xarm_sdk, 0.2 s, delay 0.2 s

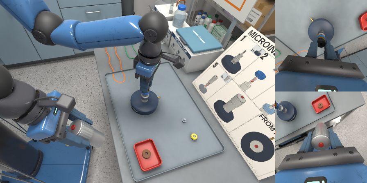R 402 -116 168, 51 1 -86, 2 -100 0, 46. L 571 87 118, 0 0 -100, -44 -90 0, 24. Camera 521 -291 564, 4 62 -79, 100 -1 4
right.set_servo_cartesian([401.9, -115.6, 167.8, -179.9, -31.0, 1.4])
right.set_gripper_position(418)
left.set_servo_cartesian([571.5, 86.6, 118.0, 179.9, 0.0, -26.2])
left.set_gripper_position(219)

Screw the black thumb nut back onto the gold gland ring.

right.set_servo_cartesian([402.0, -115.9, 168.2, -179.9, -31.0, 1.4])
right.set_gripper_position(328)
left.set_servo_cartesian([570.8, 86.8, 116.7, 179.9, 0.0, -64.7])
left.set_gripper_position(11)
